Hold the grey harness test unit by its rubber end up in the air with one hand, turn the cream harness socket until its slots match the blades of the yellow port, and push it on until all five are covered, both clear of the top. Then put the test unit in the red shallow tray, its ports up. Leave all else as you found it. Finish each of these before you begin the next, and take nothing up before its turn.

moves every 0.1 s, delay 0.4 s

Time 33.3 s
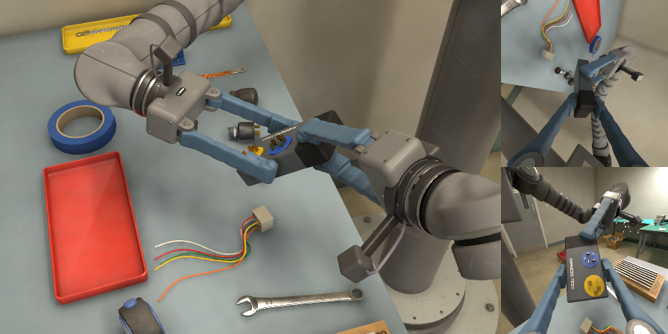C548 R510627376590517460462489408069e497615472 L519618371451541577454413517030e632611323

R497498502
R493494504
R485489508501501500500
R478484511503502500500
R476485511506505500500e492495510
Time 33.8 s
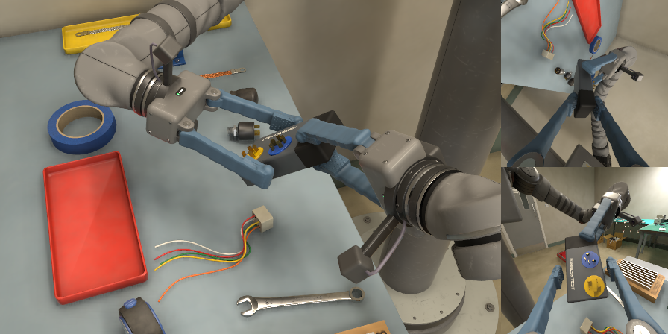C548 R510627376590517460462489408090e497615472 L519618371451541577453413517030e632611323

R480491507511509500500
R487501502516512500500 L500499498500499500500
R492506499518514500500 L500499496499498499500
R495509497519515500500 L500498491498496499500
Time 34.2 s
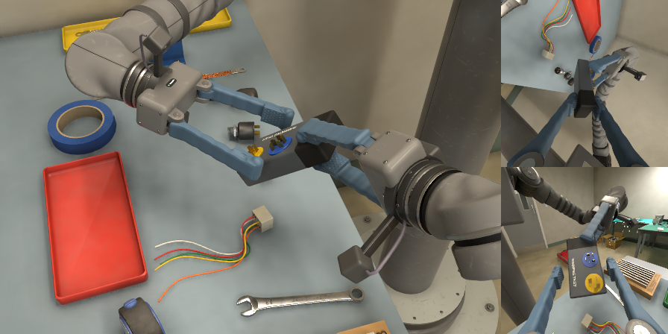C548 R506624378590517459461490409090e495613473 L519618371451541577454413517030e632611323

R496510497518515500500 L500497486497494498500
R497511497518514500500 L499496482496493498500
R497511497518514500500 L499495481495492498500
R498511497518515500500 L499495481495492498500
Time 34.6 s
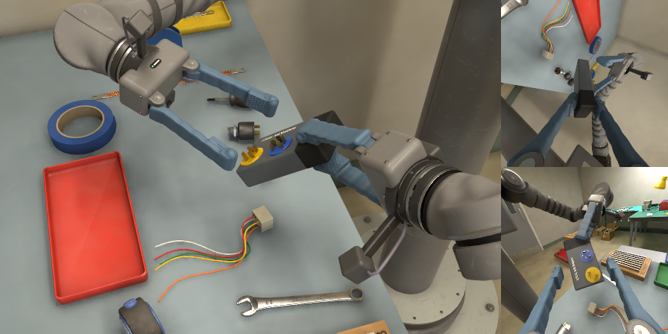C548 R501623379584525452450504414090e494615478 L519618370450542576453413517030e632611323

R499511497518515500500 L499495480495492498500
R499511497518515500500 L500495480495492498500
R498511497519514500500e504504501 L499495480495492498500
R499512498519514500500 L499495480495492498500
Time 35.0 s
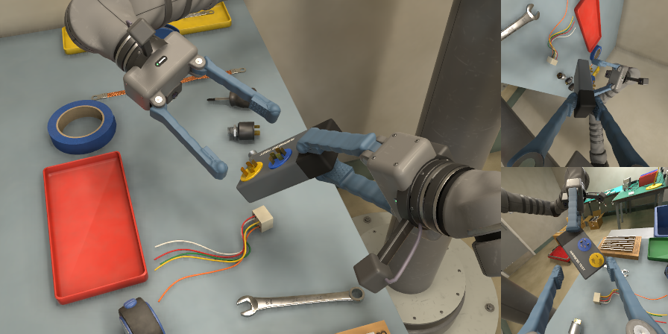C548 R499626378575536445436521426090e496619482 L519617365446546570450415517030e635607321

R499512498519514500500 L499496480495492497500
R499511498518514500500 L499496480495492497500
R499511498518514501500 L499495480495492497500
R500511498518514501500 L499495480495492498500
